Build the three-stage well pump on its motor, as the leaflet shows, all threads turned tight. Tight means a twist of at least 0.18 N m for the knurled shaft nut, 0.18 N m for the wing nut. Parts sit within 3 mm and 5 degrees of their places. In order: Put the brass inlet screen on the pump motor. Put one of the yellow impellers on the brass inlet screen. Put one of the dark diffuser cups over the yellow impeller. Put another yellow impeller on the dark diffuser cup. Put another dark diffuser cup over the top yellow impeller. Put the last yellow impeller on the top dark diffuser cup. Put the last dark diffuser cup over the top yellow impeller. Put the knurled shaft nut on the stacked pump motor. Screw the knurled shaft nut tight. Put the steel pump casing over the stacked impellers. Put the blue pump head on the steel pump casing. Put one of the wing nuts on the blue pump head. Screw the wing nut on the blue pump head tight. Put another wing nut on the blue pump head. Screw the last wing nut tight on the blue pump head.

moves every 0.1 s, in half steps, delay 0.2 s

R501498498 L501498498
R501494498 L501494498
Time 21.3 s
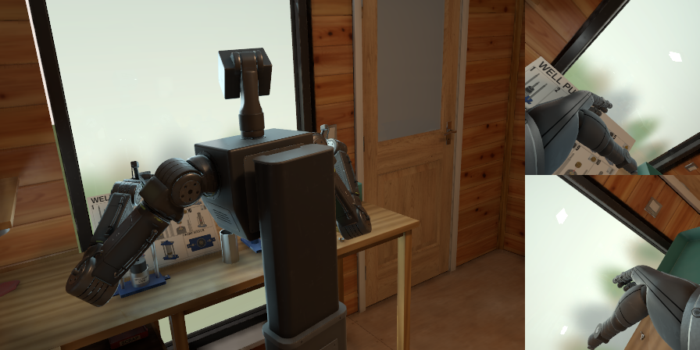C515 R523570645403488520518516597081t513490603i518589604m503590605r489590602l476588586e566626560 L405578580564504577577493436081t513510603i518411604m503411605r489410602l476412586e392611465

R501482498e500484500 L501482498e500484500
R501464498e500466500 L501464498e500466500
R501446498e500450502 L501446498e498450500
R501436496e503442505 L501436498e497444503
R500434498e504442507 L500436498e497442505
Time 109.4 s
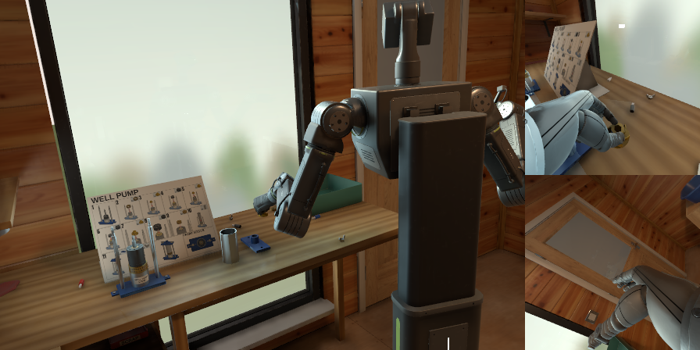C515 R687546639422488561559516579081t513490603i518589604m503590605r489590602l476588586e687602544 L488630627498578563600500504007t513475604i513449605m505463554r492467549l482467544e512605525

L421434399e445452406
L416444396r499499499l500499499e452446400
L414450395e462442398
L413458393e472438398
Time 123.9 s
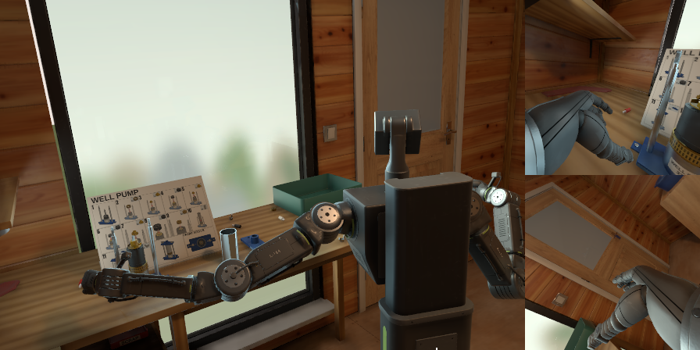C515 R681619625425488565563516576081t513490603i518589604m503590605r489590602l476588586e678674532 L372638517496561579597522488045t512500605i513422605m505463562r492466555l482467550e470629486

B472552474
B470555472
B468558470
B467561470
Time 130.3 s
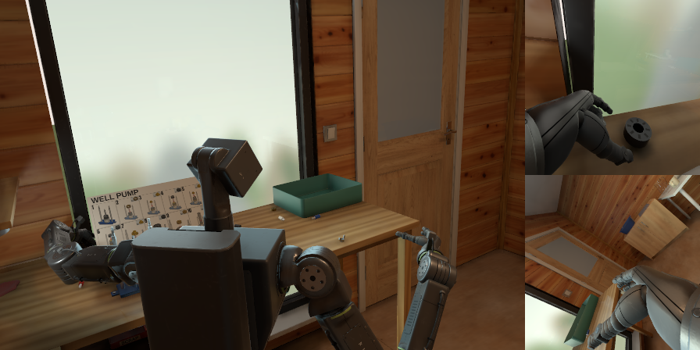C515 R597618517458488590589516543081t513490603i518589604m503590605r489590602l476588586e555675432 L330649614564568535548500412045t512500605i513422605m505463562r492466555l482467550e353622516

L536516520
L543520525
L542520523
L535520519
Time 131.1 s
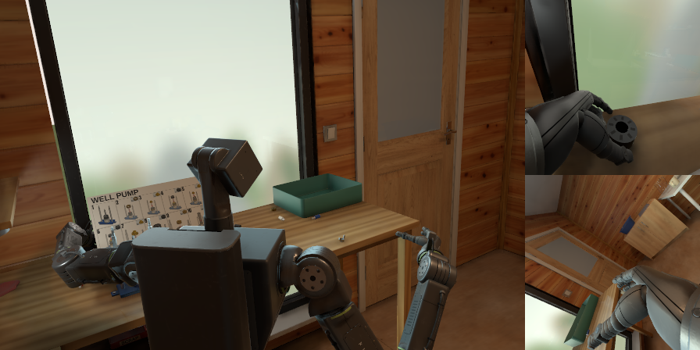C515 R597618517458488590589516543081t513490603i518589604m503590605r489590602l476588586e555675432 L340655620564568535548500412045t512500605i513422605m505463562r492466555l482467550e355626517

L504500499
hold
hold
hold
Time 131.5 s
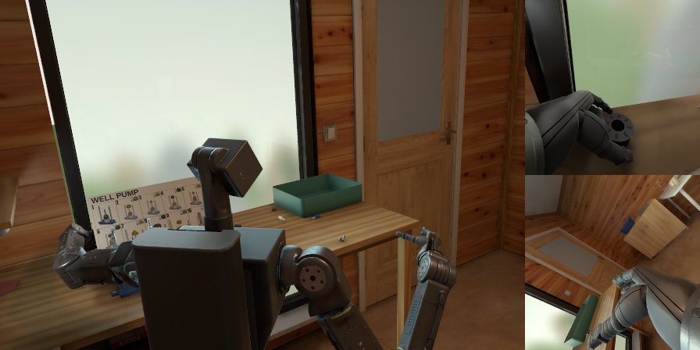C515 R597618517458488590589516543081t513490603i518589604m503590605r489590602l476588586e555675432 L341656621564568535548500412045t512500605i513422605m505463562r492466555l482467550e355627517

Lt500496500i500506500
Lt500490500i500511500
Lt500490500i500506500
Lt500492500i500505500
Lt500502500i500501500
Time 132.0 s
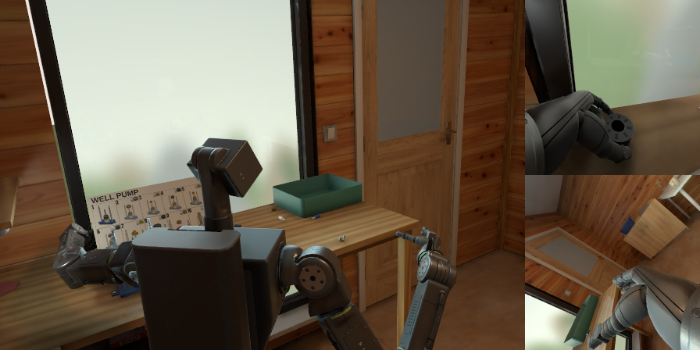C515 R597618517458488590589516543081t513490603i518589604m503590605r489590602l476588586e555675432 L341656621564568535548500412035t512494605i513429605m505463562r492466555l482467550e355627517

Lt500501500i500506500
Lt501496500i501511500m500500498r500500498l500499498
Lt501490499i501513499m500500497l501500498
L501496498t501489499i501510499r500500497
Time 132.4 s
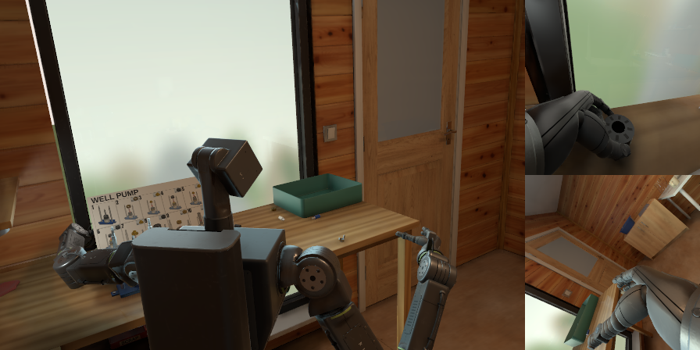C515 R597618517458488590589516543081t513490603i518589604m503590605r489590602l476588586e555675432 L341656621564568535548500412033t512493605i513433605m505463562r492466555l482467549e355627517

L500490498t501486498i501511498m500500497l501500498
L492484494i501512498m500500497r500500498
L476478485r500500498l500500498
L459472475t500488499m500500497r500500498l500500498
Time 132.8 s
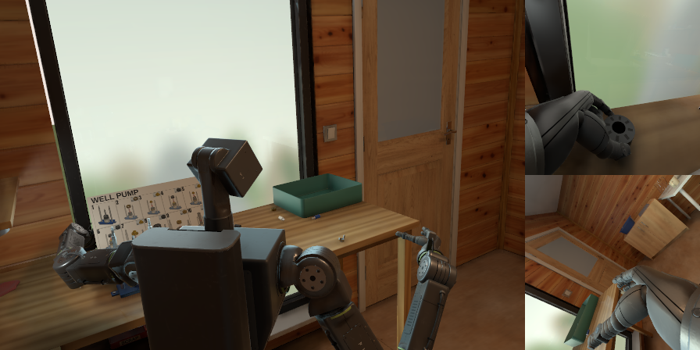C515 R597618517458488590589516543081t513490603i518589604m503590605r489590602l476588586e555675432 L341655621564568535548500412031t513492604i513433605m505463558r492466552l483467547e355626517

L447466467
L441468460504496499500t500490500i500511499m500500498r500500498l500500498e483472481
L442472452510492498500i500510499m500500498r500500498l500499498e474470457
L445476449516488496500t501490500m500500498e468476442
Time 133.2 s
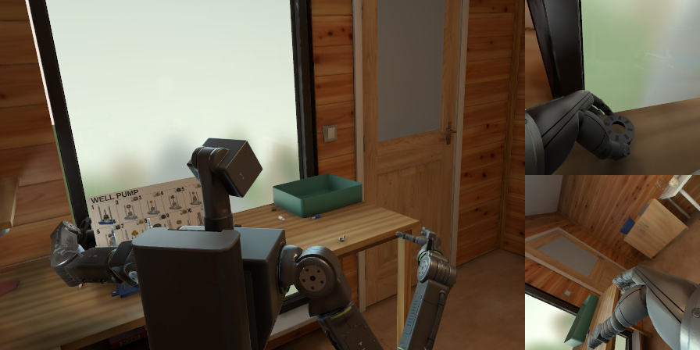C515 R597618517458488590589516543081t513490603i518589604m503590605r489590602l476588586e555675432 L333650617564568535548500412031t512492604i513433605m505463555r492466550l482467545e354623516

L446476445519486495500t501489499m500499498r500499498e472500435
L440474438523484495500t501487499i502512498l500499499
L432476428525482494500
L416474413523482495500r500499499
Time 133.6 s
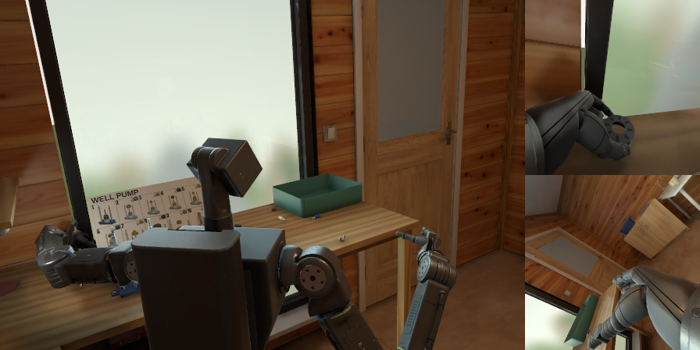C515 R597618517458488590589516543081t513490603i518589604m503590605r489590602l476588586e555675432 L324647609563562546554507416032t512492605i512433605m505462553r492466548l482466543e349622507

L407476401519482495500
L405482391512484499500
L408488386503486503500
L411492383497484505500e492502447
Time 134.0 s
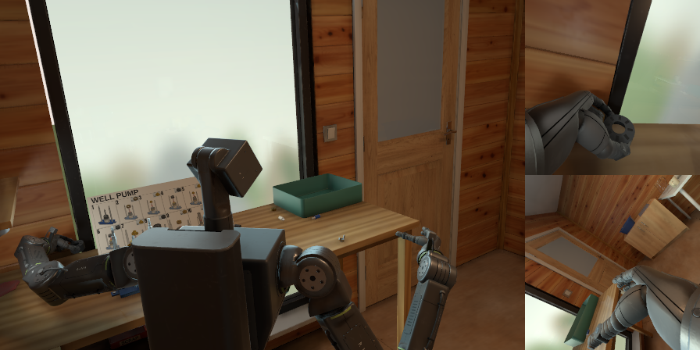C515 R597618517458488590589516543081t513490603i518589604m503590605r489590602l476588586e555675432 L310643595559555559562515423032t512492605i513434605m505462553r492465547l482465543e348629497

L413494383493482506500
L415492382494478508500
L417492382496476507500
L417490382498474509500
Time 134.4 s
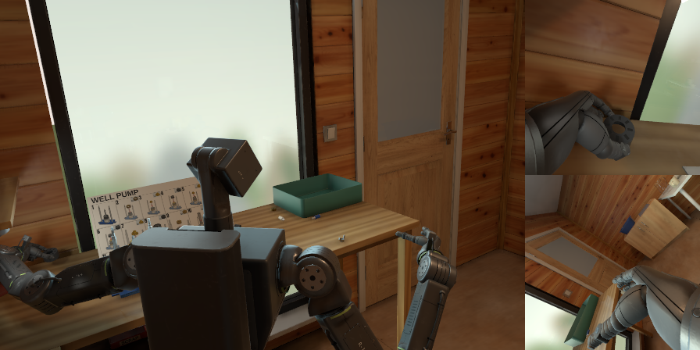C515 R597618517458488590589516543081t513490603i518589604m503590605r489590602l476588586e555674432 L297641579553557563568516428032t512492605i513434605m505462553r492465547l482465543e347629490

L417490382500472508500
L420490385500472508500
L426490394501474506500e497490462
L439492414501478506500
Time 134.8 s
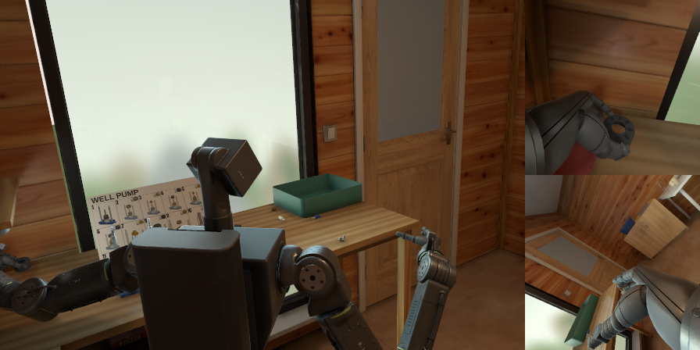C515 R597618516458488590589516543081t513490603i518589604m503590605r489590602l476588586e555674432 L282640560540560569577519439032t512492605i513434605m505462553r492465547l482465543e347630482

L454494435501484504500
L472498459500490502500
L487500478500494502500
hold
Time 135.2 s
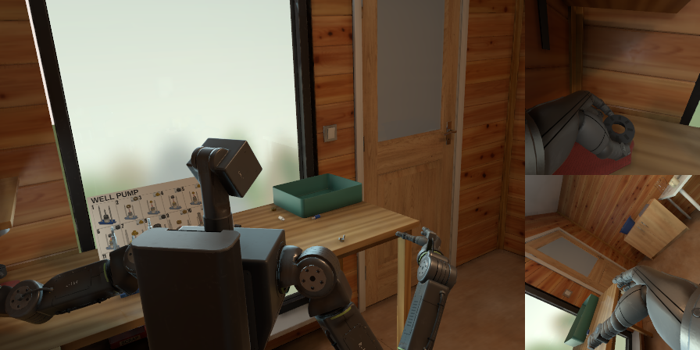C515 R597618516458488590589515543081t513490603i518589604m503590605r489590602l476588586e555675432 L272638546530561574583521448032t512492605i513434605m505462553r492465547l482465543e346628476

hold
L502498500
hold
hold
hold
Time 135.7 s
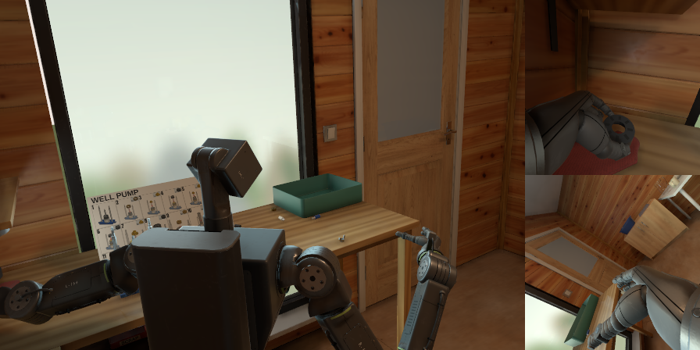C515 R597618516458488590589515543081t513490603i518589604m503590605r489590602l476588586e555675432 L271638545529561574583522450032t512492605i513434605m505462553r492465547l482465543e346628476

hold
L502500501
hold
hold
L502498500
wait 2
B501499501
B503496503
B507491506
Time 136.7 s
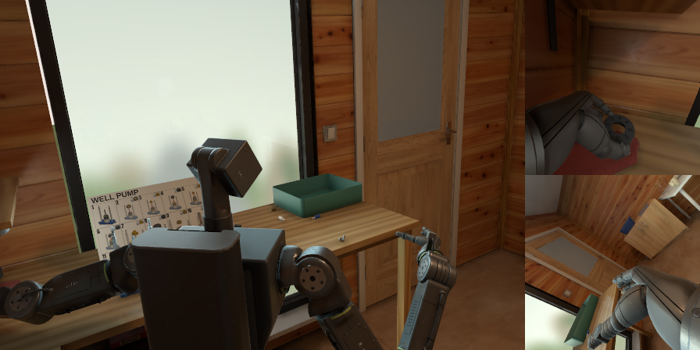C515 R597618517458488590589515543081t513490603i518589604m503590605r489590602l476588586e555675432 L271639545529561574584522450032t512492605i513434605m505462553r492465547l482465543e346628476

B512485511
B517479515
B522474519
B526470522
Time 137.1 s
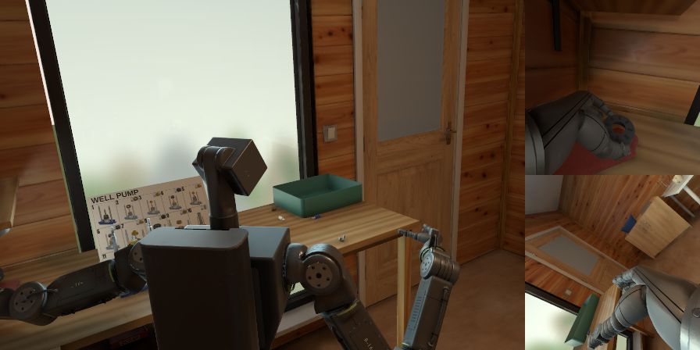C515 R601618522456488589588515545081t513490603i518589604m503590605r489590602l476588586e559675435 L274639542527561575585522452032t512492605i513434605m505462553r492465547l482465543e350628475

B529465525
B533461528
B537457532
B540454534
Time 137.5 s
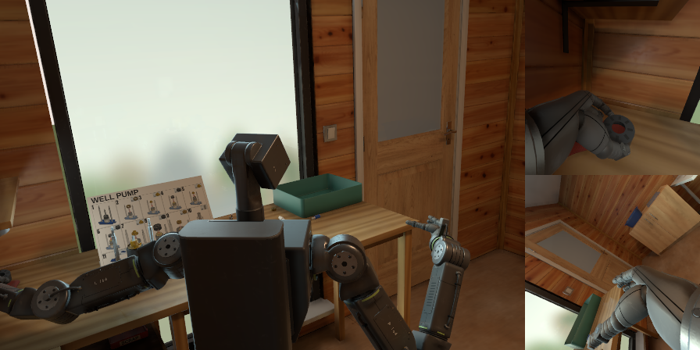C515 R614618541449488585584515552081t513490603i518589604m503590605r489590602l476588586e580675453 L286639536521561577588522458032t512492605i513434605m505462553r492465547l482465543e368628475

B542451536
B544449538
B546447540
B547445540
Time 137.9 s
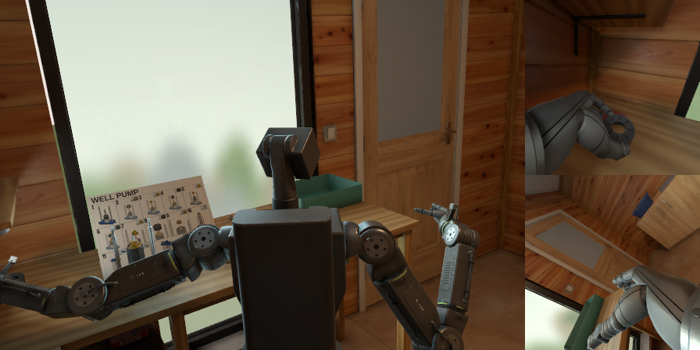C515 R628618568440488579578515561081t513490603i518589604m503590605r489590602l476588586e604675477 L302639528513561578592522468032t512492605i513434605m505462553r492465547l482465543e391628476

B548444541
B548444541
B548445542
B548446541
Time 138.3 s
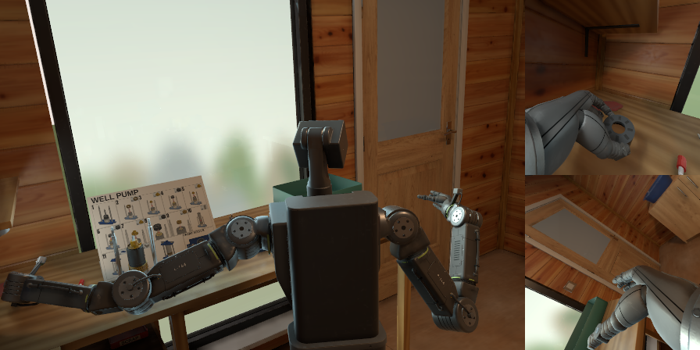C515 R640618601431488571570516570081t513490603i518589604m503590605r489590602l476588586e627675507 L322638521503561579595522480032t512492605i513434605m505462553r492465547l482465543e416628481

B547447540
B545448538
B542450537
B540453534
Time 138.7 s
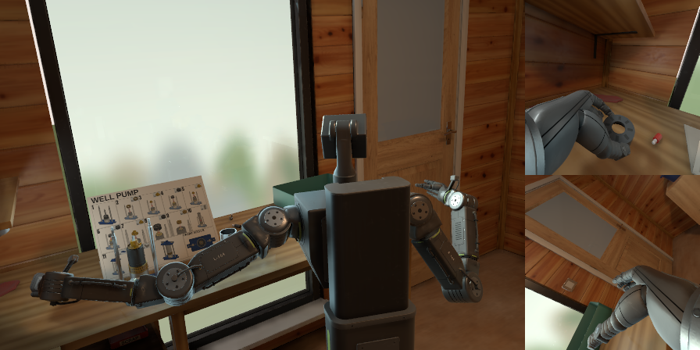C515 R648618634423488563561516578081t513490603i518589604m503590605r489590602l476588586e647675540 L342639518493561579597522491032t512492605i513434605m505462553r492465547l482465543e440628488

B537456532
B534460529
B530464527
B527469523
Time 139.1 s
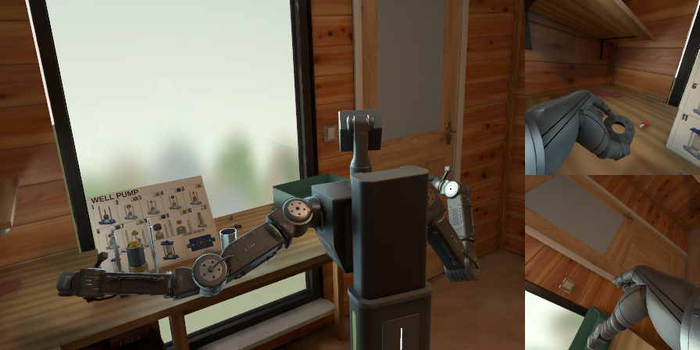C515 R652619662417488555553516583081t513490603i518589604m503590605r489590602l476588586e660675568 L359638516486561578598522501032t512492605i513434605m505462553r492465547l482465543e459628496

B522474519
B518479515
B513484512
B509489508
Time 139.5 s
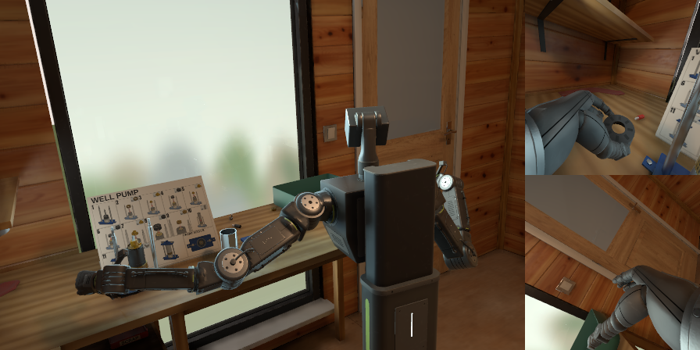C515 R653619679414488550548516586081t513490603i518589604m503590605r489590602l476588586e666675585 L369638516481561577597522506032t512492605i513434605m505462553r492465547l482465543e470628502

B504494504
hold
hold
Lt502487499r499499500
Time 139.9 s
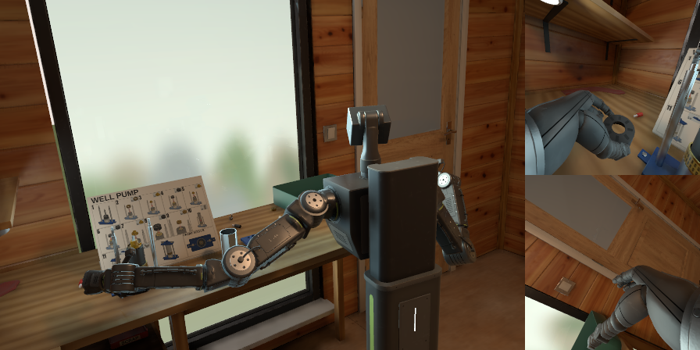C515 R653618684413488549547516587081t513490603i518589604m503590605r489590602l476588586e668675590 L372638516480561577597522508032t512492605i513434605m505462553r492465547l482465543e473628503

hold
hold
R502500501
R502494500 L502492500
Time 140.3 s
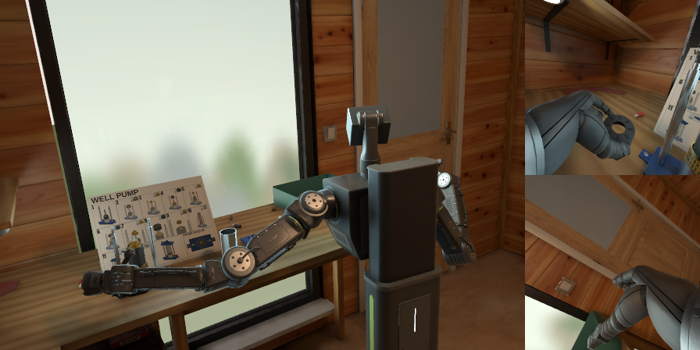C515 R653618683413488549547515587081t513490603i518589604m503590605r489590602l476588586e668675590 L371639516480561577597522508032t513492605i513434605m505462553r491464547l482465543e473628503

R502486500e500486500 L502484500e500486500
R502476500e500476498 L502474501e500476500
R502466501e498464499 L502464501e500464500
R502458501e498456499 L502454500e500456500
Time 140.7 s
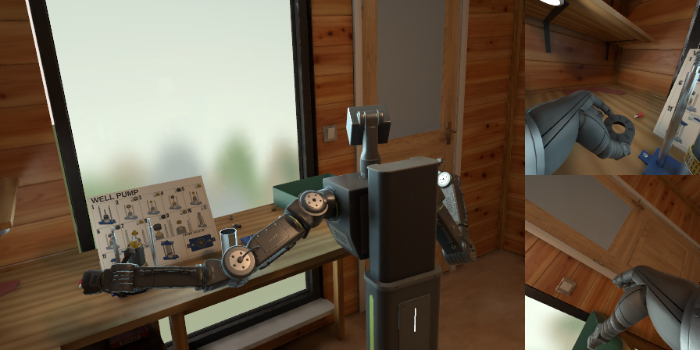C515 R653617683413488549547516587081t513490603i518589604m503590605r489590602l476588586e668674590 L371637516480561577597522508032t513492605i513434605m505462553r491464547l482465543e473628503

R502448501e500448502 L502444500e500448500
R502438501e505442505 L502434500e500442498
R502434500e508440506 L502432501e500440498
R502438500e505442503 L502436501e500442500
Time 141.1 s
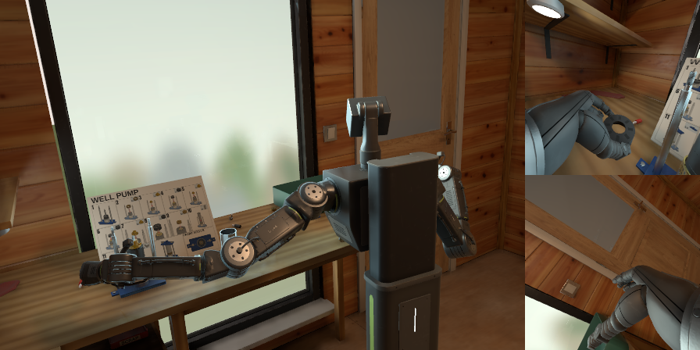C515 R653608683413488549547516587081t513490603i518589604m503590605r489590602l476588586e668665590 L371629516480561577597522508032t513492605i513434605m505462553r491464547l482465543e473619503

R502444500e500444500 L502442501e500444500
R502446501e498444499 L502444500e500444500
R502442501e500442500 L502440500e500442500
R502442501e500442502 L502438500t500487499e500440500
